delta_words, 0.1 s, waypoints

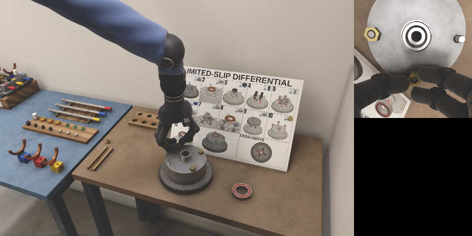R -33 644 767, 0 100 1, -92 1 -38, 6, tips 0 -17 159, 15 15 161, -15 8 159. Base. Camera 1524, -3 57 82, 100 6 0

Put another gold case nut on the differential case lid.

R ccw 1 open 1t500499500i500501500m500501500 B500500500
